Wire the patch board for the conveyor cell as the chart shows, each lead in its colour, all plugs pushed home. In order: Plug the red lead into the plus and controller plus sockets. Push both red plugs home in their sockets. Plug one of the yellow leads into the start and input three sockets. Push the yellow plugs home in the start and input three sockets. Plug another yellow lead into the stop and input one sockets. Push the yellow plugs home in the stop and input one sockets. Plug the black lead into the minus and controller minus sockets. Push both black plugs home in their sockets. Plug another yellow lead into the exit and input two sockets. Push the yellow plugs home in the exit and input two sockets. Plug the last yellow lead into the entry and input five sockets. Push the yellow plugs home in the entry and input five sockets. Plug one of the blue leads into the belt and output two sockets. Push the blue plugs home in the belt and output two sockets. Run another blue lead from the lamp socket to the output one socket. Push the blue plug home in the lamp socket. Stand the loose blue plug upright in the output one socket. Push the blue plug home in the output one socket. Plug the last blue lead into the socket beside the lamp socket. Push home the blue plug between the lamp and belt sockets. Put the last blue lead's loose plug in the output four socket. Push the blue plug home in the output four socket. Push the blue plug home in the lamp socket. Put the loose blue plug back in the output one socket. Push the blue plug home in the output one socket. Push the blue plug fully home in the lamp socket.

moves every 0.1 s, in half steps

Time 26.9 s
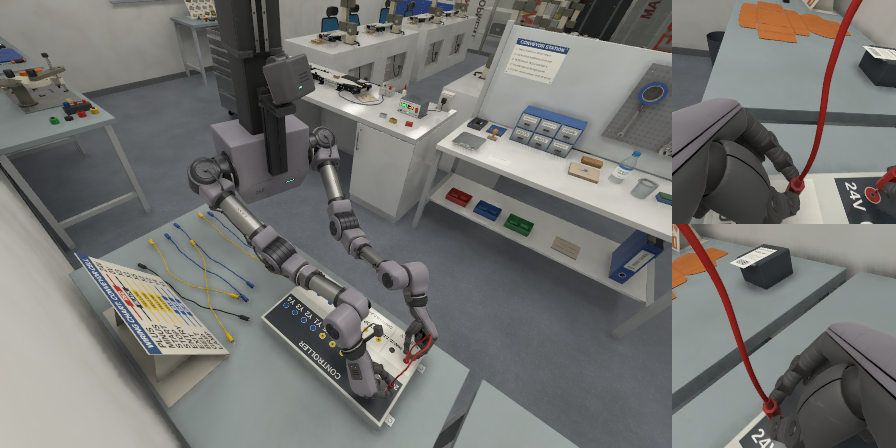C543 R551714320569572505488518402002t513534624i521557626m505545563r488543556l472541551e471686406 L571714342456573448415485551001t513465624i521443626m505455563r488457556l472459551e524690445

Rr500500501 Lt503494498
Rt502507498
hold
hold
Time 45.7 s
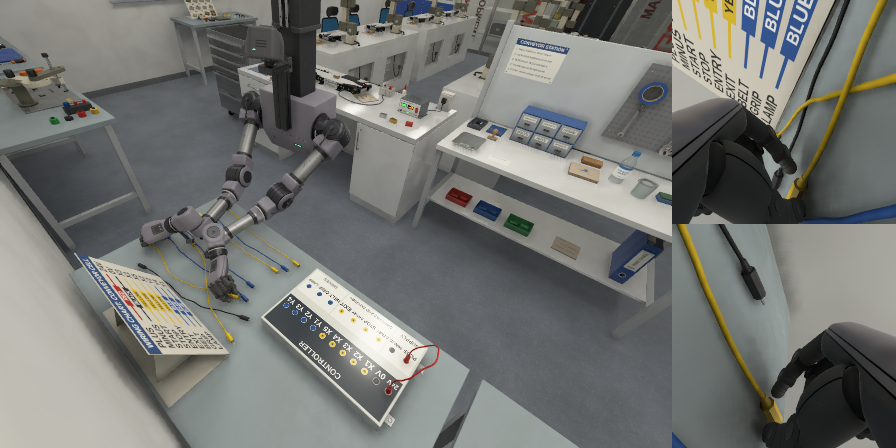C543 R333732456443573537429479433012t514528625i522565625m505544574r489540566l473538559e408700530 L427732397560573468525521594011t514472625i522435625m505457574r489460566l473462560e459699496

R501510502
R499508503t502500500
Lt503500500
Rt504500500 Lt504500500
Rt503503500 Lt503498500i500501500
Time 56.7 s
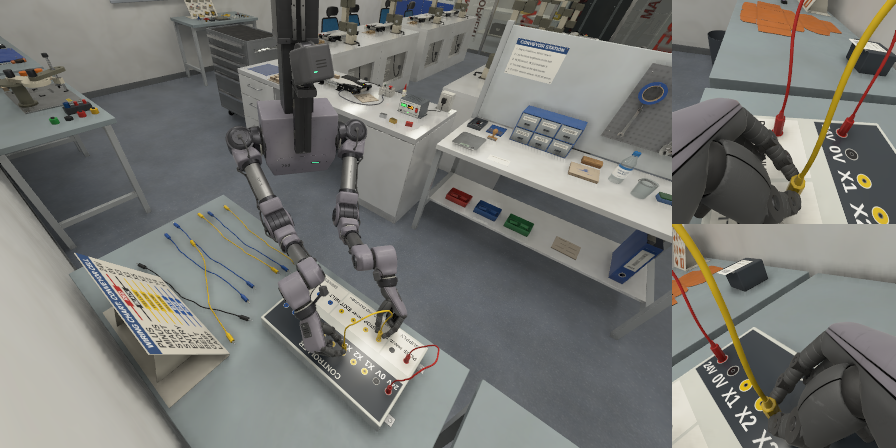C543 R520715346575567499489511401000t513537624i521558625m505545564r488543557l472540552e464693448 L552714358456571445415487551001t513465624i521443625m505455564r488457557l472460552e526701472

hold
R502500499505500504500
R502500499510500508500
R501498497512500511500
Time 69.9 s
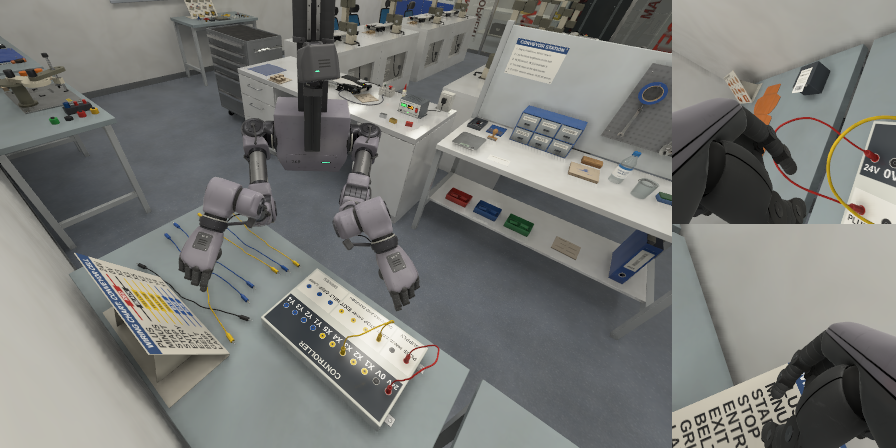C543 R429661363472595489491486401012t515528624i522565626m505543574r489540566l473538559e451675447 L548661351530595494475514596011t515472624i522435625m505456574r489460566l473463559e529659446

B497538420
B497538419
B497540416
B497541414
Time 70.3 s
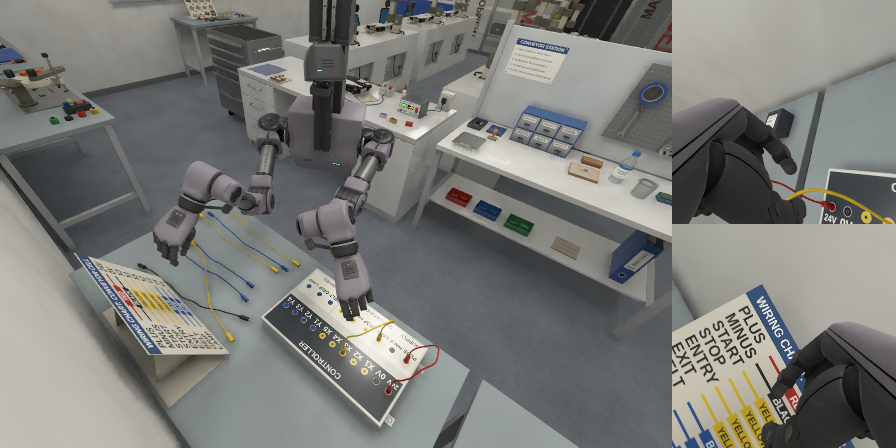C543 R409661380471595495471486405012t515528624i522565626m505543574r489540566l473538559e446675460 L523661344528595488495514599011t515472624i522435625m505456574r489460566l473463559e522659441

B497542412
B497541413
B496541414
B496540416
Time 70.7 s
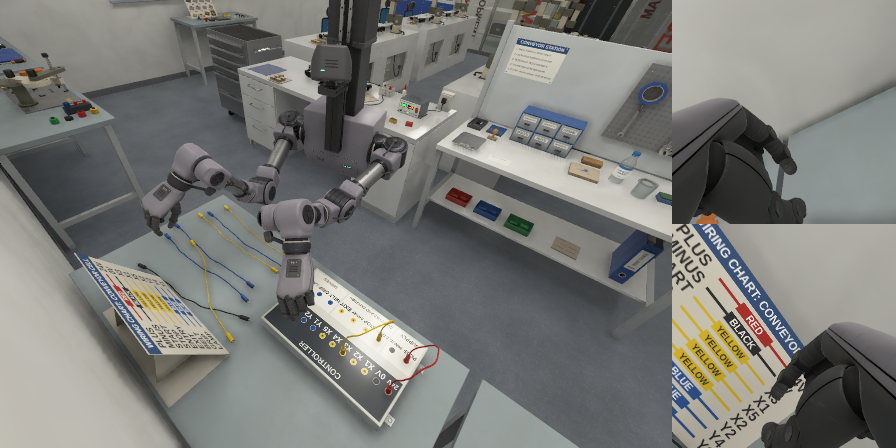C543 R389661406470595502449486415012t515528624i522565626m505543574r489540566l473538559e445675474 L491661343524595482520514597011t515472624i522435625m505456574r489460566l473463559e514659437

B497538421
B497536425
B497534430
B497531435
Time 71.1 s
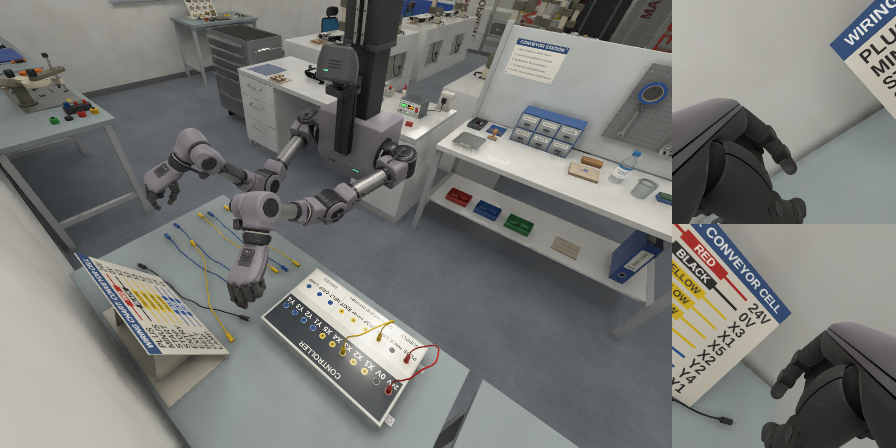C543 R378661433472595509431486429012t515528624i522565626m505543574r489540566l473538559e448675487 L463661349519595477541514590011t515472624i522435625m505456574r489460566l473463559e507659435

B497527443
B498524450
B498520457
B498516466
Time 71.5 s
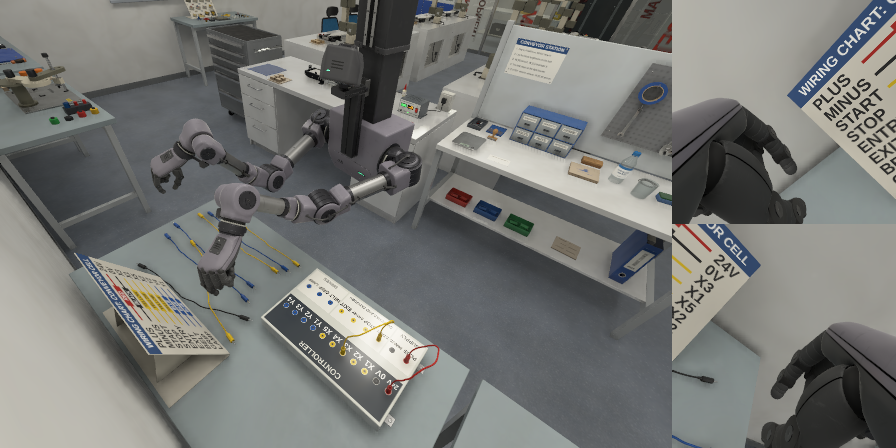C543 R373661455474595514420486442012t515528624i522565626m505543574r489540566l473538559e450675495 L443661358515595473556514582011t515472624i522435625m505456574r489460566l473463559e501659435

B498512474
B499508484
B500503492
hold
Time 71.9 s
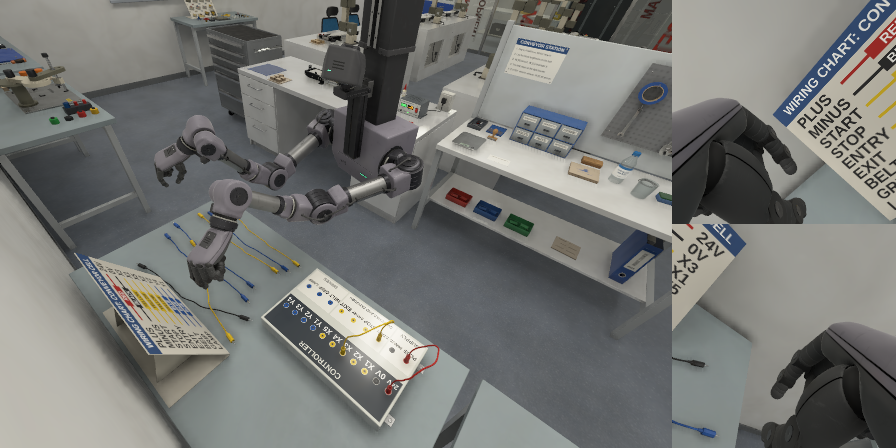C543 R372661463474595515417486446012t515528624i522565626m505543574r489540566l473538559e452675497 L437661361513595473560514578011t515472624i522435625m505456574r489460566l473463559e499659435

hold
hold
hold
hold
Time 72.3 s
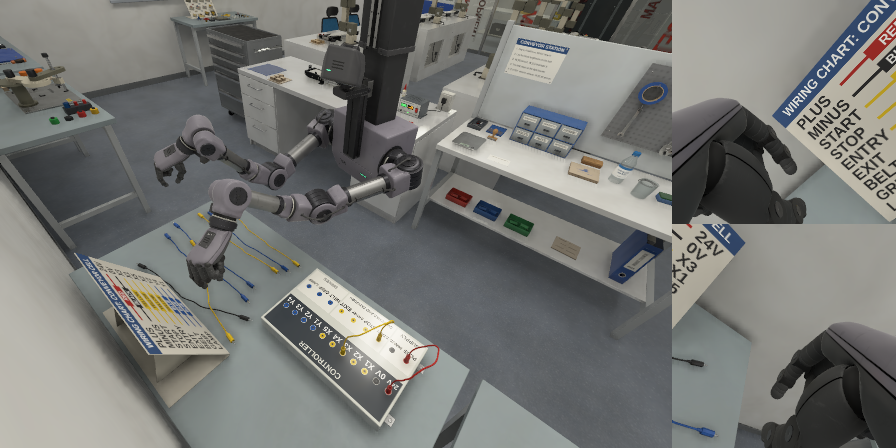C543 R372661463474595515417486446012t515528624i522565626m505543574r489540566l473538559e452675498 L436661361513595473560514578011t515472624i522435625m505456574r489460566l473463559e499659435

hold
hold
B508502504
B520505510
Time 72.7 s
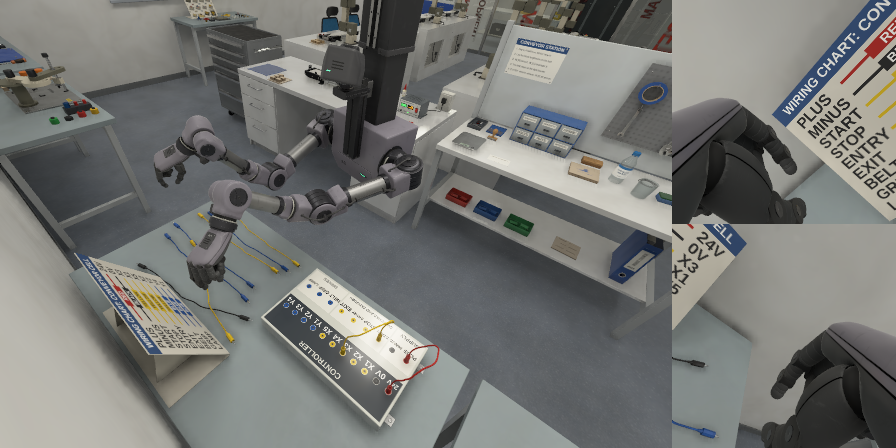C543 R372662461474595516417487446012t515528624i522565626m505543574r489540566l473538559e451675497 L437662360514595473560514579011t515472624i522435625m505456574r489460566l473463559e499659435

B529508515
B525507513
B514504507
hold
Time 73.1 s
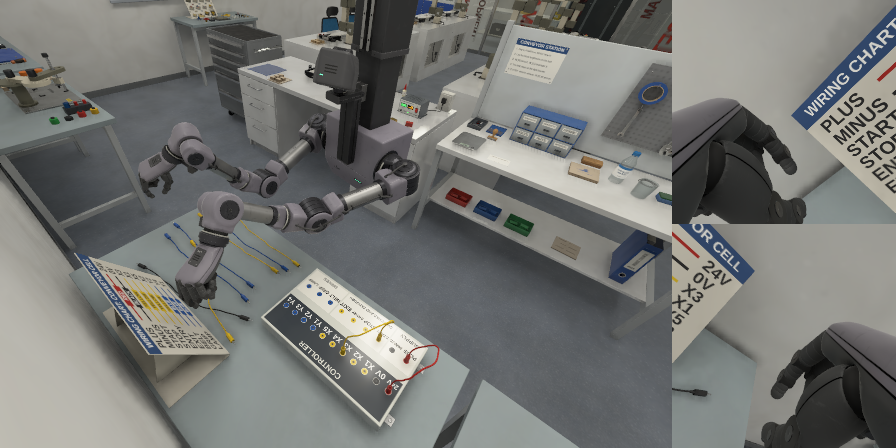C543 R368661447474595514419486443012t515528624i522565626m505543574r489540566l473538559e447675485 L436661348514595473557514581011t515472624i522435625m505456574r489460566l473463559e497659425

hold
hold
hold
hold
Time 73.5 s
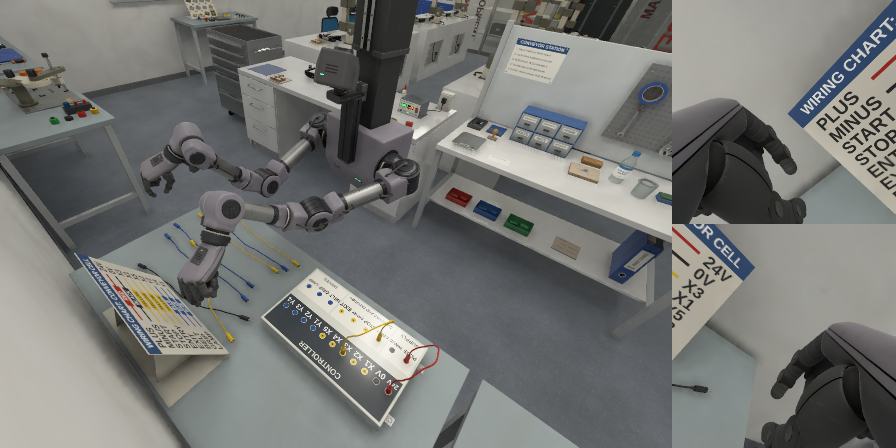C543 R368661448474595514419486444012t515528624i522565626m505543574r489540566l473538559e447675486 L436661349514595473558514581011t515472624i522435625m505456574r489460566l473463559e497659425

hold
hold
hold
R500502500501500502500 L500502500
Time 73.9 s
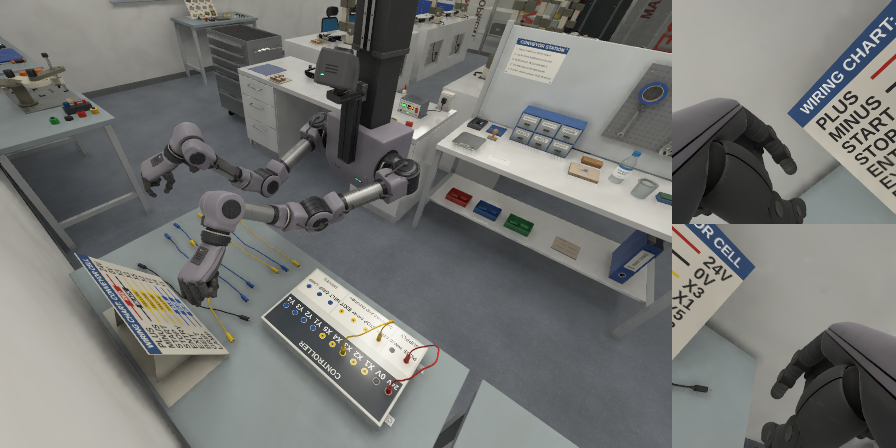C543 R368661448474595515419486444012t515528624i522565626m505543574r489540566l473538559e447675486 L436661349514595473558514581011t515472624i522435625m505456574r489460566l473463559e497659425

R501520504506504506500 L500520507494500494500
R504544509512506511500 L498544516488502489500
R507572514520510515500 L497572524481502482500
R508592519524512522500 L496592529476504478500
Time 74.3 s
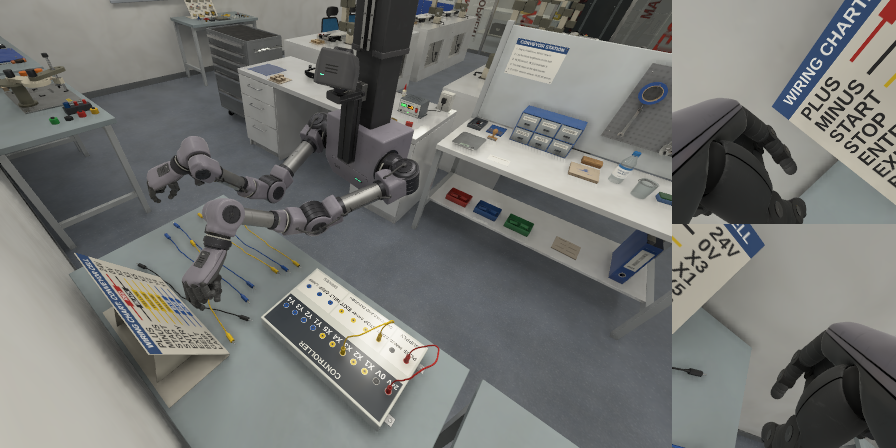C543 R369671451467591525417485446012t515528624i522565626m505543574r489540566l473538559e451682486 L436671352522590464560517578011t515472624i522435625m505456574r489460566l473463559e496667430

R509606518527514523500 L496604534473504477500
R512612518528514524500 L495610535473502477500
R513614516524512522500 L493612533476502478500
R512614514521510520500 L491614530478502481500
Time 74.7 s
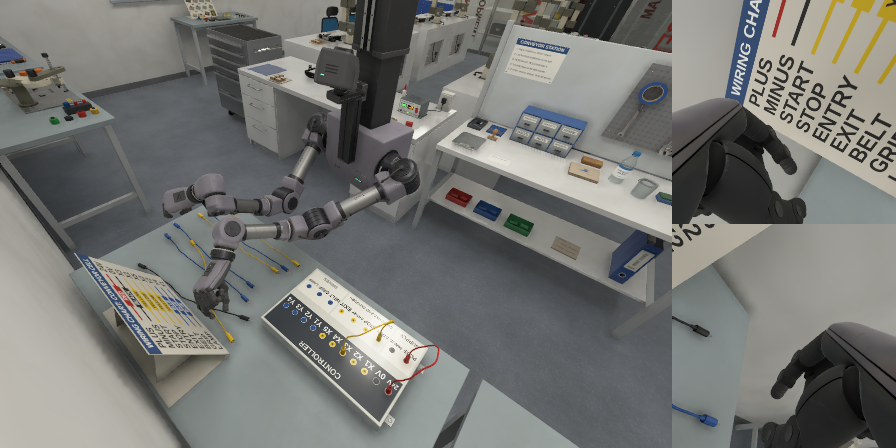C543 R371693455456578544415480451012t515528624i522565626m505543574r489540566l473538559e464698489 L435693358535578448564521574011t515472624i522435625m505456574r489460566l473463559e498683441

R509612511517508515500 L493612522483502485500
R510612508513506513500 L492612517488502489500
R506612506508504509500 L497610509493502493500
R504612502505502504500 L499610506495502496500
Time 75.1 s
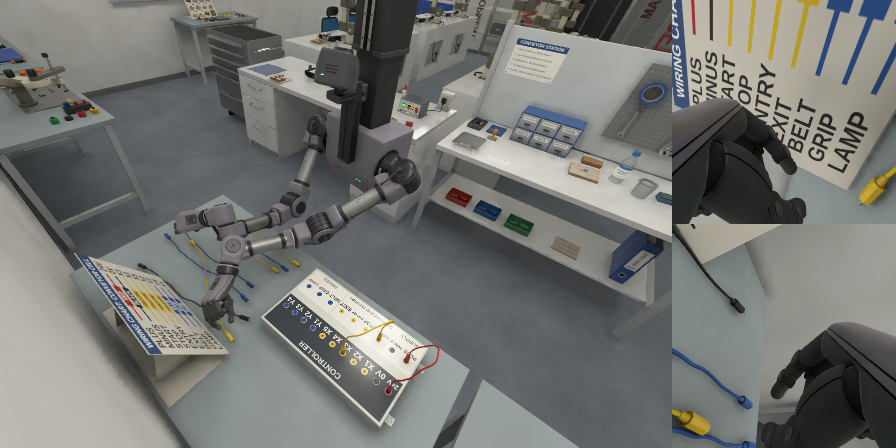C543 R372716457452571552415478453012t515528624i522565626m505543574r489540566l473538559e472708494 L434716361540571441567522571011t515472624i522435625m505456574r489460566l473463559e501692445

R501596502 L501596502
R500572500 L500572500
R497552499 L499550498
R499536498 L499534498
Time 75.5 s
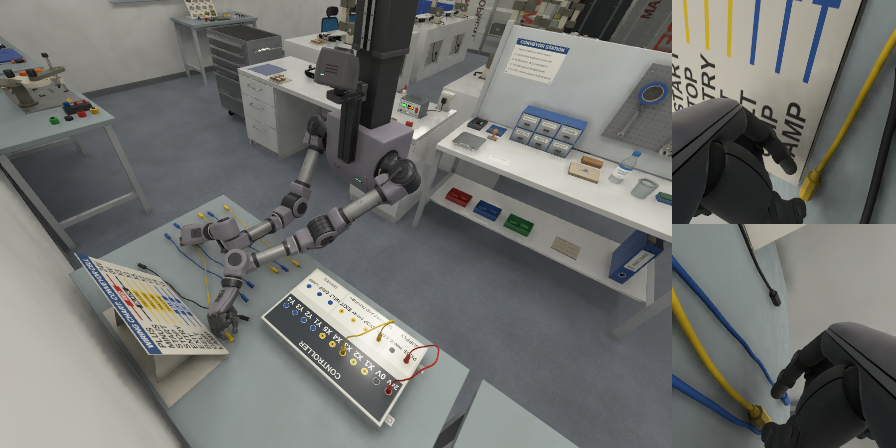C543 R372730457452570553415478453012t515528624i522565626m505543574r489540566l473538559e473712498 L435730361540570441567522571011t515472624i522435625m505456574r489460566l473463559e504694444

R495518496 L500520500
R491508494 L500514500
R487502492 L498510501
R488502493t500501501 L497506499
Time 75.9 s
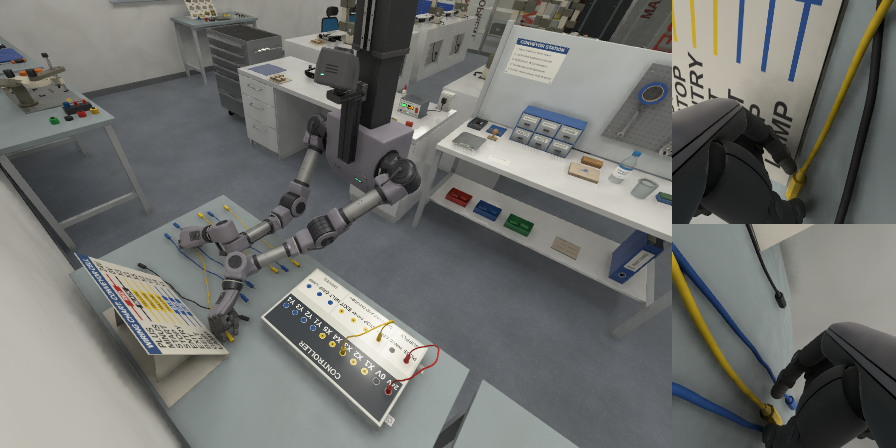C543 R371732455452570553415478453012t514527624i522565626m505543574r489540566l473538559e471711498 L434732361539570441567522571011t514472624i522435625m505456574r489460566l473463559e504694443

R495504496 L500506500
R501508502 L502506499
Rt502502500 L503506501
Lt502499501
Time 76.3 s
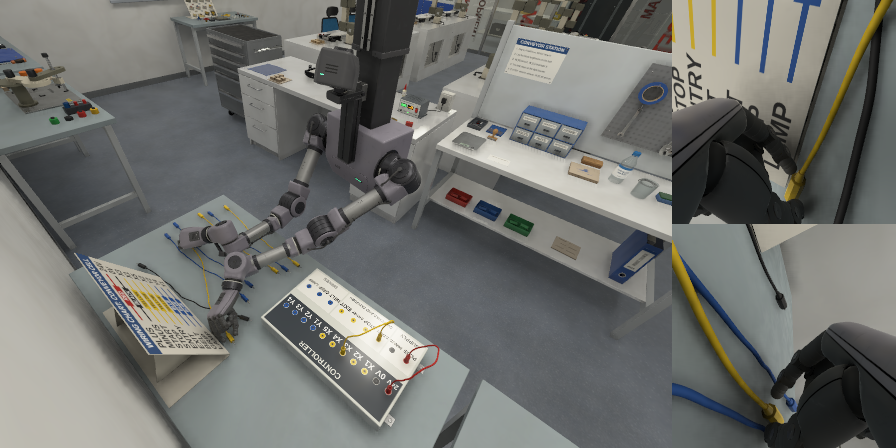C543 R370732455452570553415478452010t513529625i522565626m505543574r489540566l473538559e471711498 L434733361539570441567522571011t513472624i522435625m505456574r489460566l473463559e503694443

Rt504500500 L503506501t503499501
hold
Rt503503500i500497500 Lt503498500i500501500
Rt502505500i499494500 Lt502495500i499504500
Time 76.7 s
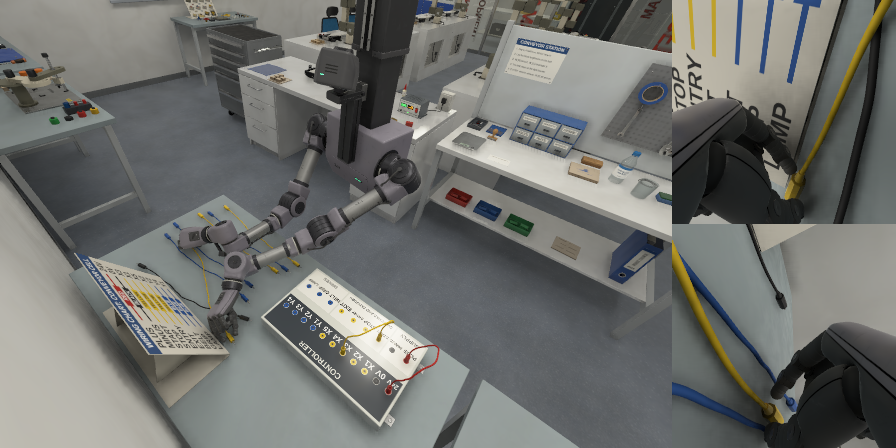C543 R370732455452570553415478452009t513529624i522563626m505543574r489540566l473538559e471711498 L434733361540570441567522571010t513471625i522436625m505456574r489460566l473463559e503694443

Ri499494500 Lt502494500
R501506502t502506500i499493500 Lt502494500i499505500
Rt502505500i499493500 Lt502494500i499505500
Rt502506500i499493499 Lt502494500i499505500
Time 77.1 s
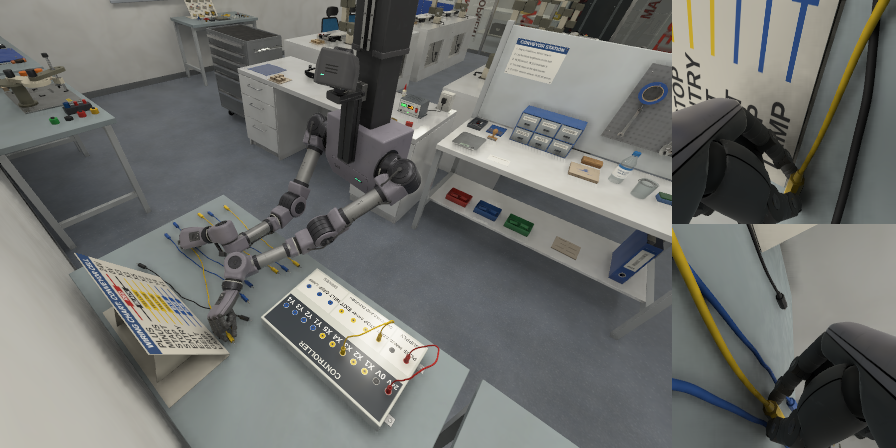C543 R370733455452570553415478452003t513533625i521558627m505543574r489540566l473538559e471711498 L434733361540570441567522571003t513466625i522441626m505456574r489460566l473463559e503694443

Rt502504499r500500499 Lt502498500i500501500
Rt503506499i500493498m500500499l500500499 Lt503497499i500502499m500500499r500500499l500500499
Rm500500498r500500498 Lm500500498
Rl500500498 Lr500499498
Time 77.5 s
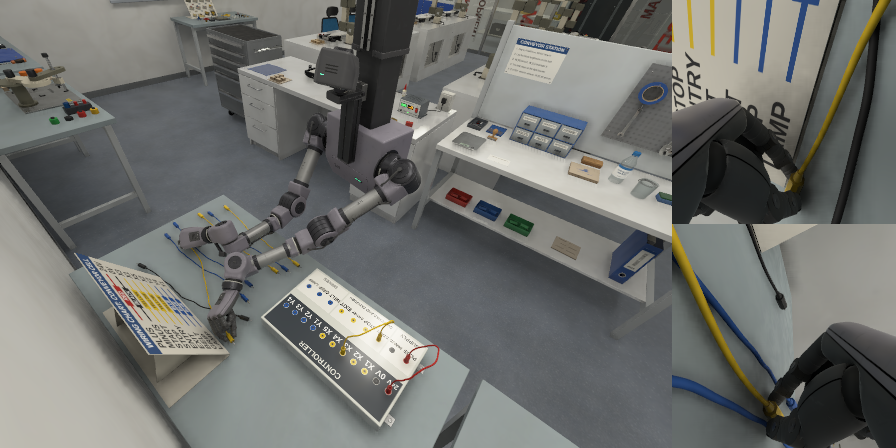C543 R370733455452570553415478452002t513533625i521557627m505543573r489540565l473538558e471711498 L434733361539570441567522571002t513466625i521441626m505456573r489460565l473463558e504694443

Lt502498499m500500498l500500499
hold
hold
R501498502499502498500t503508498i499491497m500500499r500500499 L503496501501500502500t502496499i500504499
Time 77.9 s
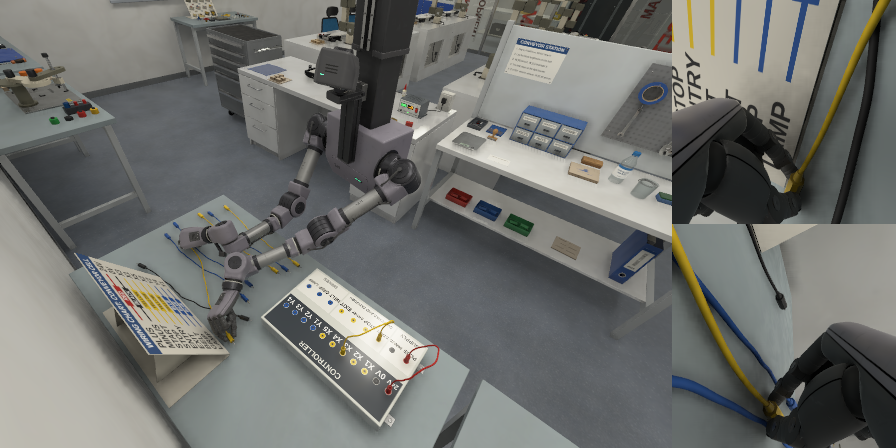C543 R370733455452570553415478453002t513534625i521557627m505543572r489540564l473538557e471711498 L434733361539570441567522571002t513466624i521441626m505456572r489459564l473463558e504694443

R499488503495502496500t503512497i499487495m500500498r500500498l500500499 L504486502505498504500t502491498i499508497m500500498r500500498l500499498
R498474501489500491500t504515496i499484494m500500497r500500497l500500498 L504474502511498509500t502490497i499510496m500500497r500500497
R494462499481500486500t503512497i499487496m500500497r500500497l500500498 L501462502516498516500t501494499i499506498m500500497l500500498
R494452494475502481500t503511497i499489496m500500497r500500497l500500498 L503454501522496522500t502495499i500504499m500500497r500500497l500500498
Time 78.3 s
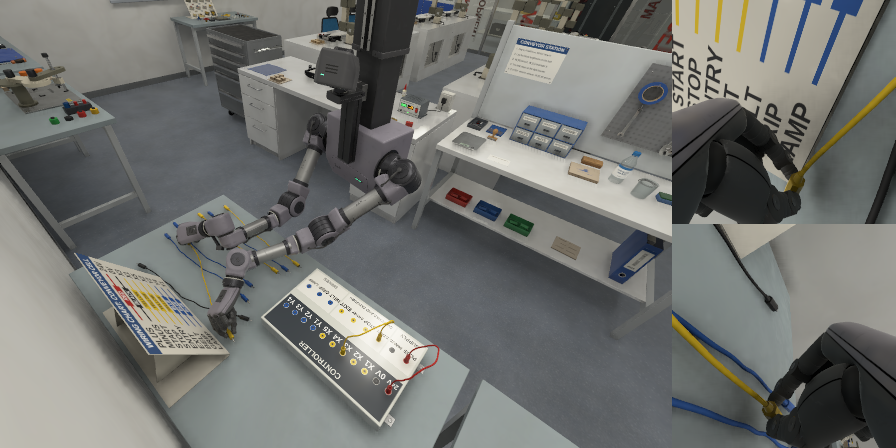C543 R370727455458579545413480455000t513534625i521556627m505543569r489540561l473538555e470710497 L435727362534578448564522574001t513465624i521442625m505456569r489459561l473462556e504696445

R496450493471504478500t503509497i499490496m500500497r500501497l500500498 L504448502527496525500t502494498i499505498m500500497r500499498
R499448491470504477500t503510497i499489496l500501498 L503446505528496527500t502493498i499507498r500499498l500499498
R501446490470502477500t503510498i499490497m500501498r500501499 L502446506528496527500t502492497i499508497m500500497r500499498l500499498
R502444489470502477500t503509498i499491497m500501499 L499448510527496525500t502491498i499509497r500499498
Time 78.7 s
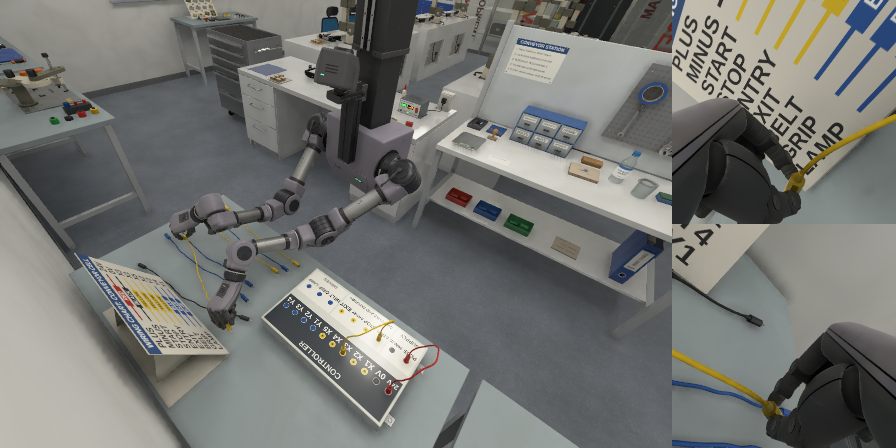C543 R370719453471591530410484460001t513534625i521556627m505544566r488541558l473539553e465705495 L435719363520591463559519579001t513465624i521442625m505456566r488458559l473461553e504696445

R502446489470502477500 L498448508527496525500t502490497i499510496m500499498r500499498l500499498
R504446485469504475500i499490496m500500501r500500501 L498446511528496527500t502489497m500499498r500499498
R507448481469504475500t503511497i499488496 L496446512528496527500t502490497
R508450480470502477500t502509497i499490496m500500499r500501500 L494448516527496525500t503492497i499508497
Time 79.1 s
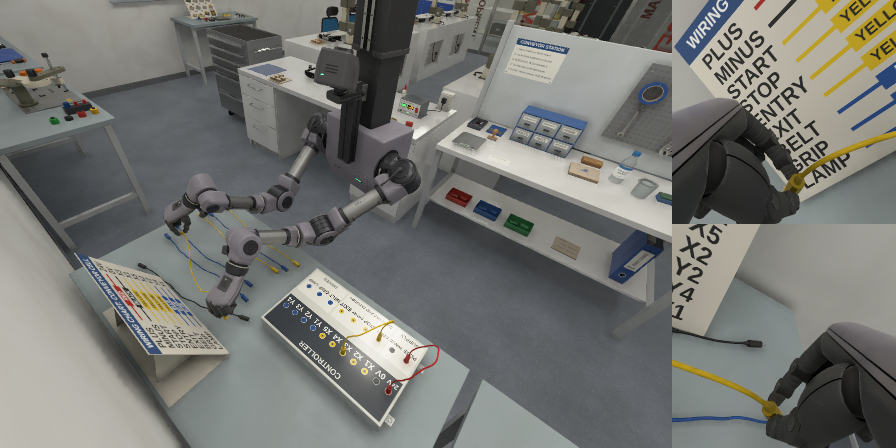C543 R372707448490599507407493465001t513534625i521556627m505544566r488542559l473539553e458700494 L433707367500599484553513584000t512464624i521443625m505455563r488457556l472460551e503694443

R511450481470502477500t502511497i499489496m500500499 L491450518528496524500t504493498i500506498
R513448477470502477500t502509498r500500499 L490450521529498526500t504496499i500503499m500500501r500501501
R515448473469502475500t503509498i499490497m500500501r500499500 L488448522528498527500t503495499i500504499m500500502r500501502l500500501
R519450471469504475500i499491497 L488450522528496527500t502493498i500506498
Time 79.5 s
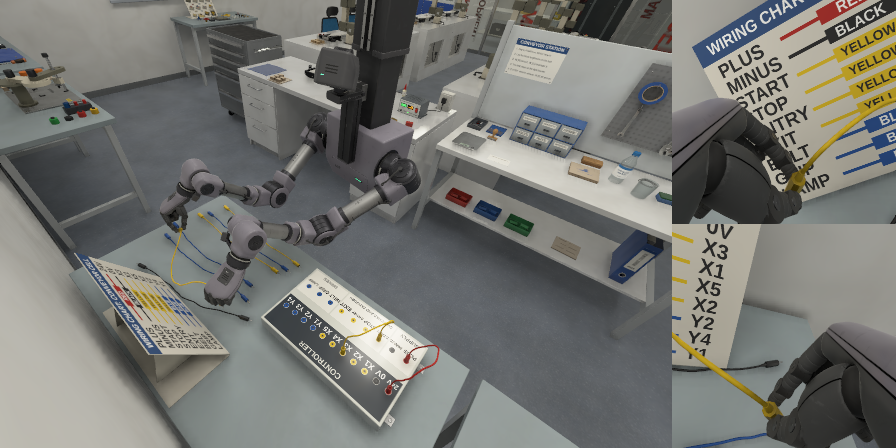C543 R375698443504599488406500467001t512534625i521556627m505544565r488542558l473539553e453695494 L431698371484599501550507586002t514465624i521442625m505455564r488458557l472460552e502691440

R520450469469504475500i499490497 L485450524528496527500t501495499i500505498
R523450466470502477500i499491497 L485452527528496527500m500501501
R525452462468502478500t503510497i499489496 L481452529528496527500m500501502r500500501l500501501
R528454459470502477500t503509498i499491497 L479452533529496526500
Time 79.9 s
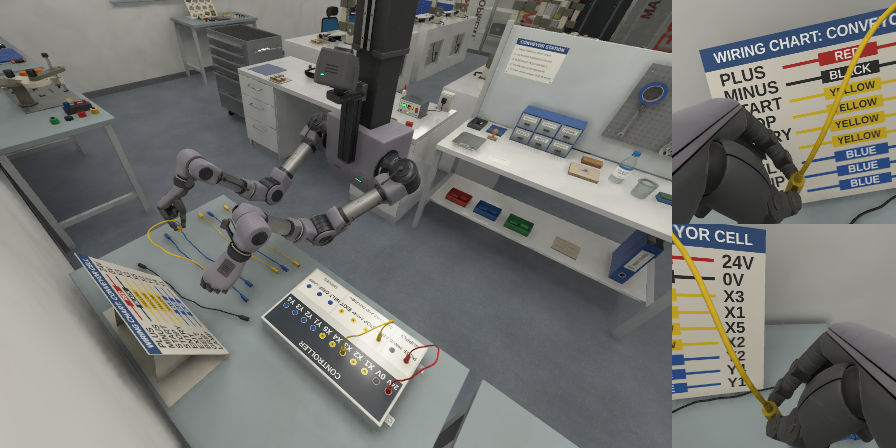C543 R381686434521591464406509468001t513534625i521556627m505544566r488541559l473539553e449691493 L426686379463590521546498589001t513465624i521442625m505456566r488458558l472461553e502689438

R530454458469502475500 L476452536529498526500
R532452454469502475500t503510498i499490497 L475452538528498527500
R534454453470504477500t503511497i499489496 L473454539528496527500i500504499
R532462457475502481500t502509497i499490496m500500499 L477462534523498523500t501495499
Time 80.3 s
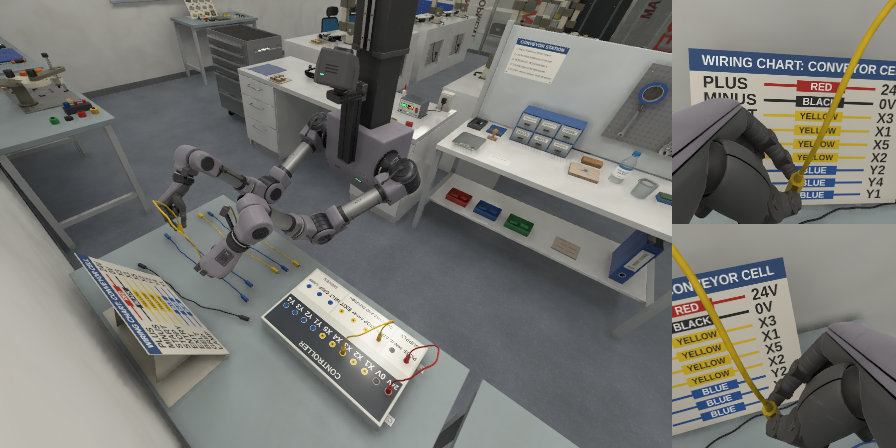C543 R389676424535577446407518467001t513534625i521556627m505544566r488541559l473539553e448688492 L420676387447576537546489588001t513465624i521441625m505456567r488458559l473461553e501688438

R525472466480502485500 L482472527518498517500r500501501
R514484481487500492500i499491497m500500501 L490484514l500500501
Rt503509498m500500501l500500501 L496494505505500504500
R500500500 L500500500
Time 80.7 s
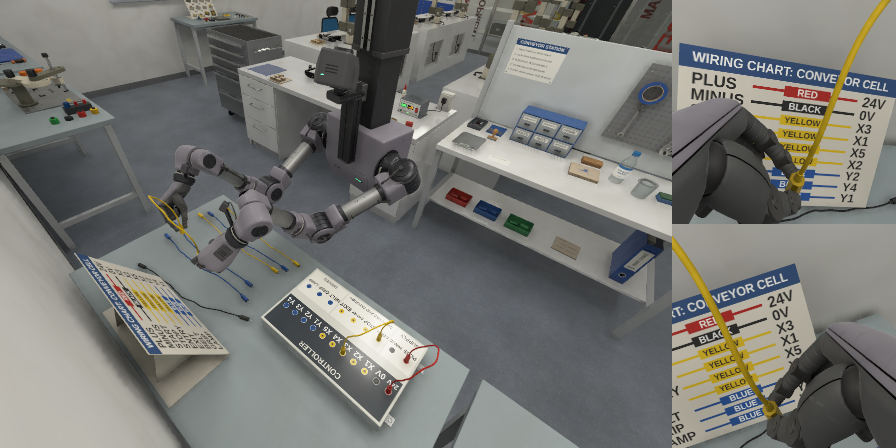C543 R391673421538571441408521466001t513534625i521556627m505544567r488541559l473539553e449687491 L418673390442570541546486588001t513465624i521441625m505456567r488459560l473461554e500687439

hold
hold
hold
B500499505
B500498517
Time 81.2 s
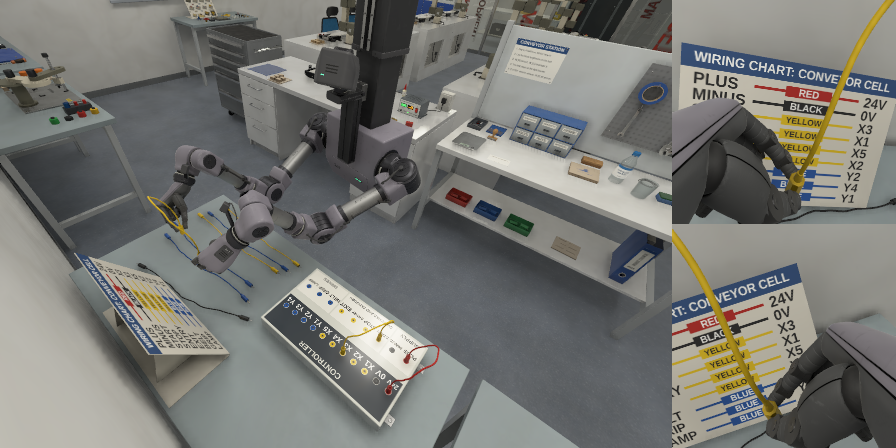C543 R392673419539571441409520465001t513534625i521556627m505544566r488541559l473539554e449687491 L419673389442570541545486588001t513465624i521441625m505456567r488459560l473461554e501687439

B500497532
B499495547
B499494559
B500492569
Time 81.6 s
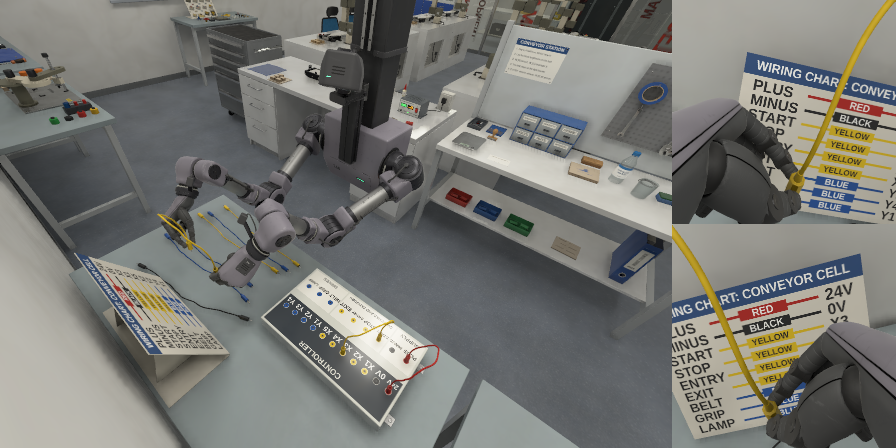C543 R405673401547571447415521452001t513534625i521556627m505544566r488541559l473539554e451687481 L437673375437570532533486594001t513465624i521441625m505456567r488459560l473461554e509687436

B500492575
B500491577
B500492575
L501502502499500498500 B500492570
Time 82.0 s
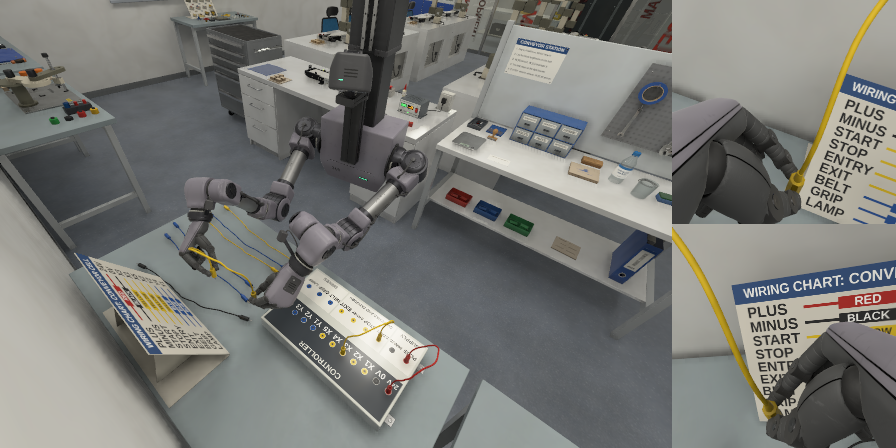C543 R430673376557571458427521435001t513534625i521556627m505544566r488541559l473539554e458687465 L467673357431570518512486598001t513465624i521441625m505456567r488459560l473461554e524687433

L498500501 B500494561
Lt501495498i500506498 B500495547
Lr500499499l500500499 B500497534
Lt501496499i500505499 B499498518
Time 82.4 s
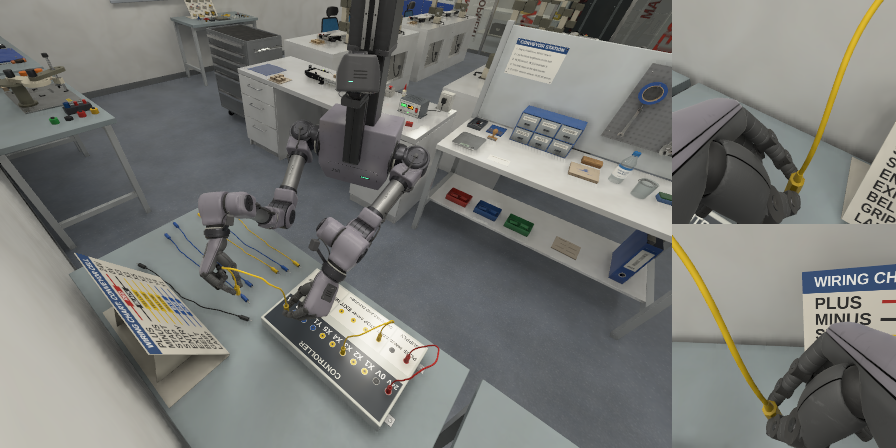C543 R448673365562571466436521426001t513534625i521556627m505544566r488541559l473539554e465687454 L486673350430571509499487599001t513465624i521442625m505456567r488458559l473461554e534687433

Lt501496499 B500498507
Lr500501500 B500494506
Ll500500501 B501488512
B501481521
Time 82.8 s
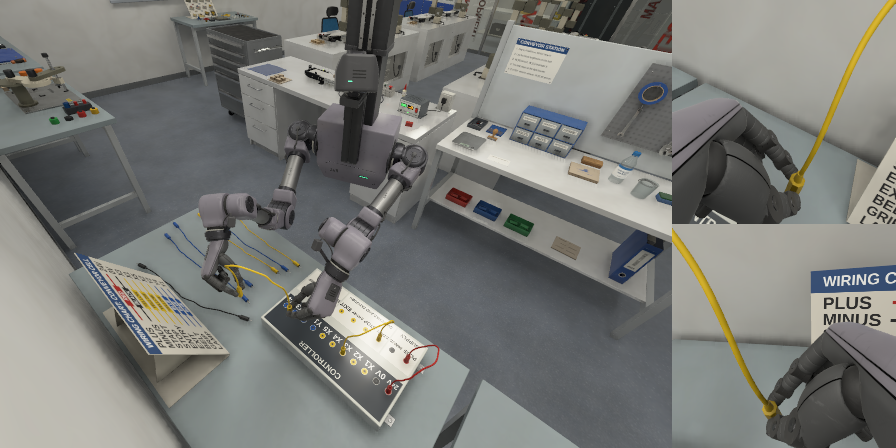C543 R449673363563571467438520425001t513534625i521556627m505544566r488541559l473539554e464687453 L487673350430571507496487599001t513465624i521442626m505456567r488459559l473461554e534687434

B501474529
B501468535
B502462542
B503457548
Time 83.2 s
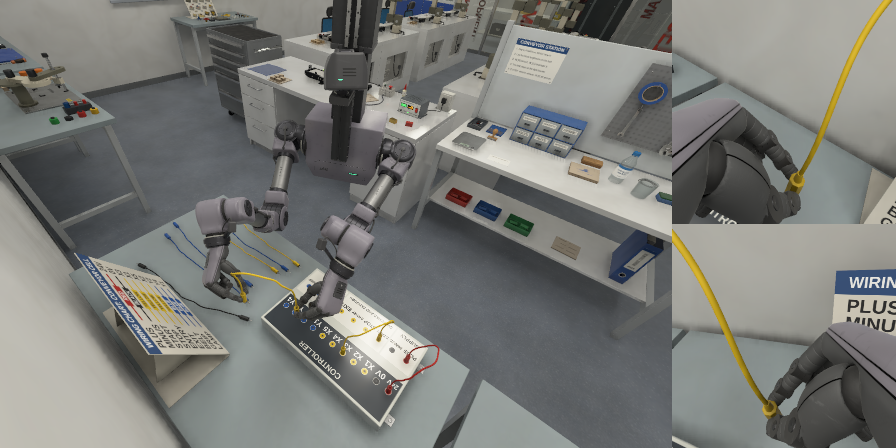C543 R453673359566571474446521418001t513534625i521556627m505544566r488541559l473539554e459687450 L492673350430571500486487598001t513465624i521442626m505456567r488459559l473461554e531687437

B503451554
B504447558
B504442565
B505438569
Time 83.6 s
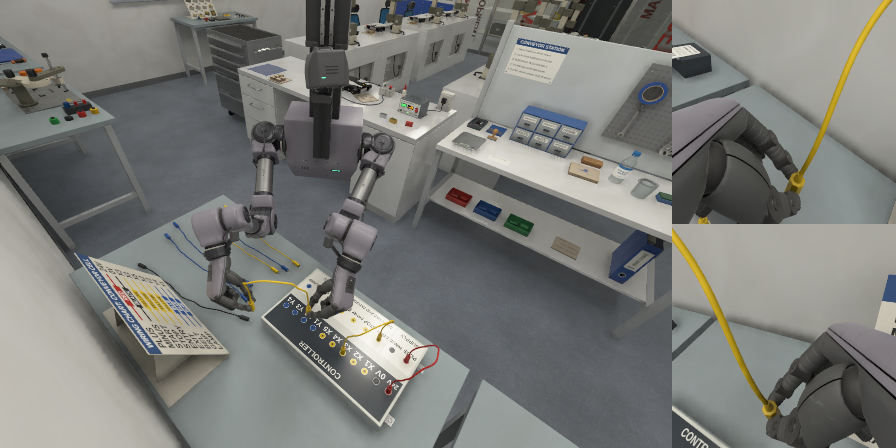C543 R459673352569571486461521410001t513534625i521556627m505544566r488541559l473539554e450687444 L500673350431571487469487594001t513465624i521442626m505456567r488459559l473461554e523687443

B506433574
Lt501495499i500505498 B506430577
Lt501494498i499506497r500499500l500500499 B506429579
Lt501495499i500505498m500500499 B507425584
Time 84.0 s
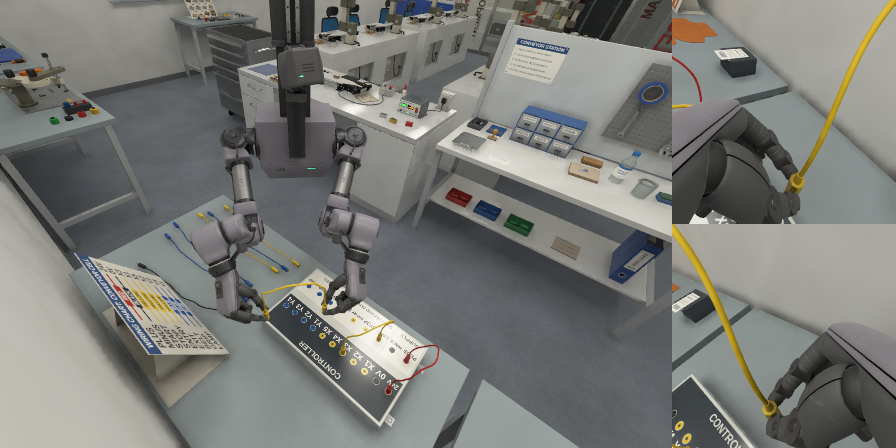C543 R470673346571571502482521404001t513534625i521556627m505544566r488541559l473539554e441687433 L510673353435571472449487585001t512465624i521442625m505456567r488458559l473461554e513687448

B508424584
Lt502494498i500506498 B508423586
Ri499489497 Lt502492498i499507498m500499499r500500499l500499499 B508423586
Rt503510497i499488496m500500499l500500499 Li499508497m500499498r500500498 B508423586
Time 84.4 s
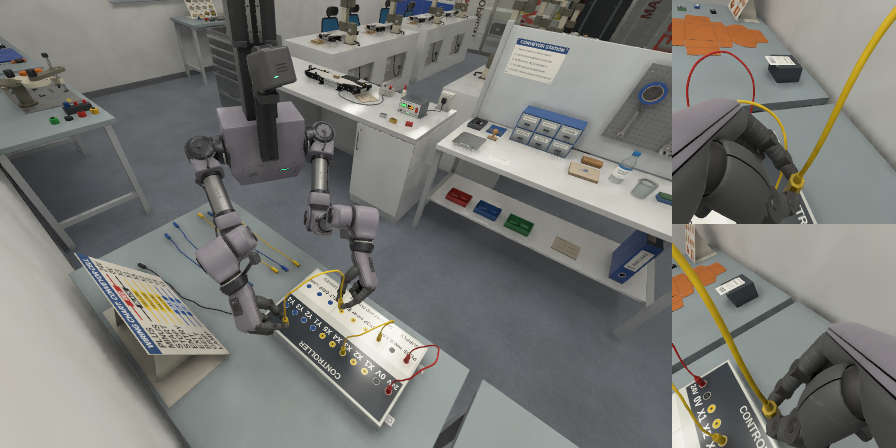C543 R483673341568571519506521402001t513534625i521556627m505544566r488541559l473539554e434687419 L520673358444571457430487570001t512464624i521442625m505456565r488458558l472461553e499687451

Rt503511497i499487495r500501499 Lt502491498i499509497r500499498l500499498 B507423586
Rt503513496i499486494m500500498r500501498l500501498 Lt503490497i499510496m500500498r500499498 B507423586
Rt503515496m500501498 B507426582
Ri499485494m500501498l500501498 Lt503489497i499510496 B507427580
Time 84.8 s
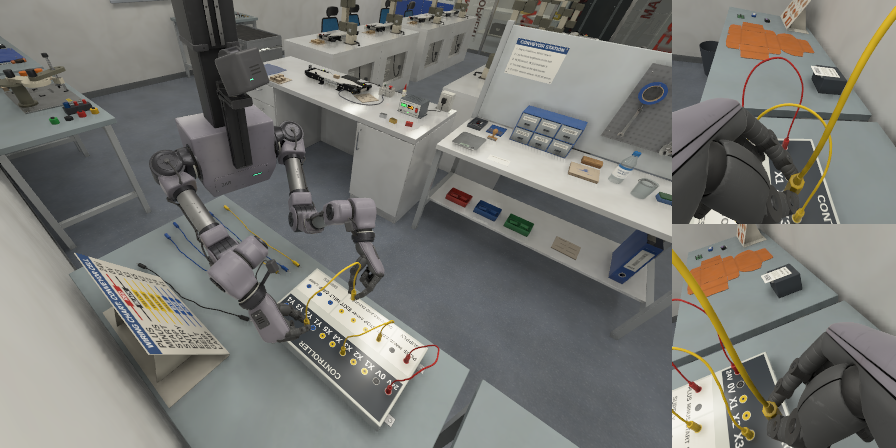C543 R496673340561571535529521406001t512534625i521555627m505545564r488542557l472540552e430687404 L529673365455571445415486551000t512464624i521443625m505455563r488457556l472460551e486687451

Rr500501499 B506430578
Rm500500499 B506434574
B505438570
B505441565
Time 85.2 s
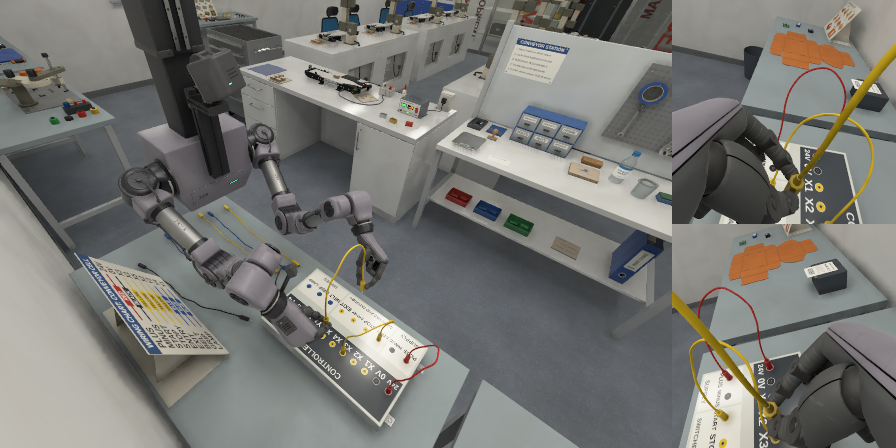C543 R508673342553571547548521415001t512535625i521555627m505545563r488543556l472540551e430687390 L534673373468571437406487532000t511464624i521443625m505455563r488457556l472460551e475687448

Rt505514496i499486495 Lt504491497i499509497 B504447559
Rt505515495i499485494 Lt504490497i499510496 B503451554
Lt504491498i499509497 B503456550
Rt505513496i499485494 Lt503493498i499508497 B502462542
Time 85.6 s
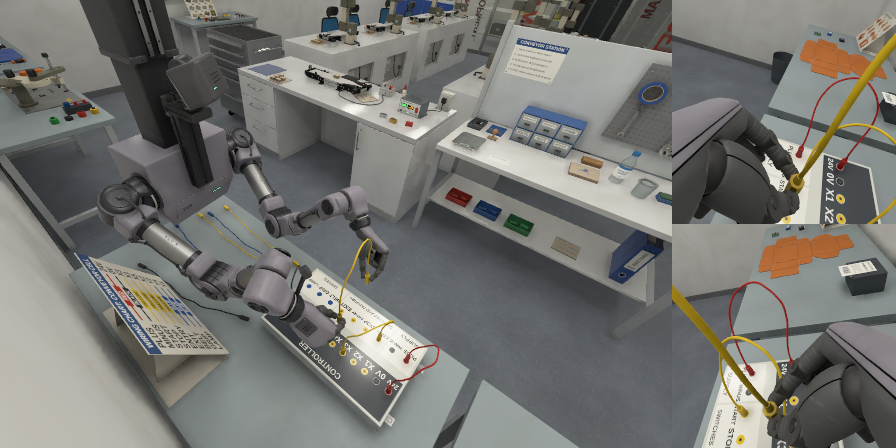C543 R516673344545571554560521423001t512535625i521556627m505545563r488543556l472540551e432687380 L537673379478571433403486518000t512464624i521443625m505455563r488457556l472460551e467687444

Rt505515496i499484494 Li499507498 B502468535
Rt504511497i499488496 Lt503496499i500504499m500500502r500501501l500500501 B501474529
Rt504508498i499491497m500500501r500499501l500500501 Lr500501502l500501502 B501479523
Rm500499502r500499502l500499502 Lm500500503 B500486515
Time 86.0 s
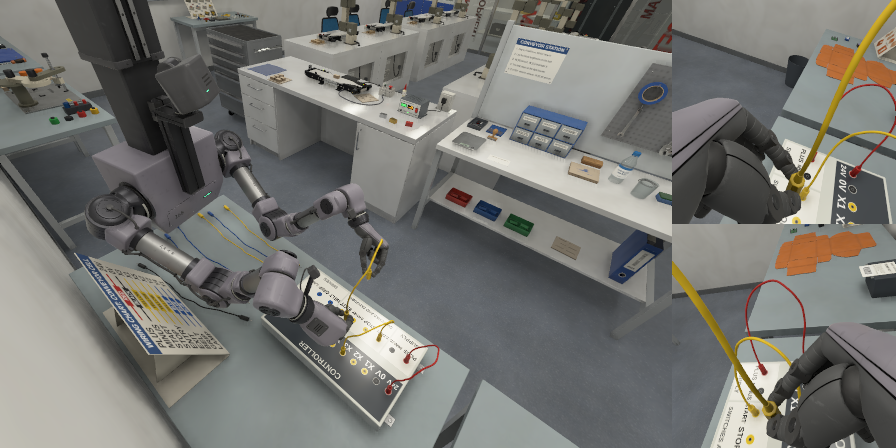C543 R520673346541571557566521427001t513534625i521556627m505545563r488543556l472540551e434687374 L539673382483571432401487511001t513465624i521442625m505455564r488458557l472460552e463687441

Rm500499503 Lr500501502 B500493507
Rt503509498r500499502l500499502
R501500502
hold
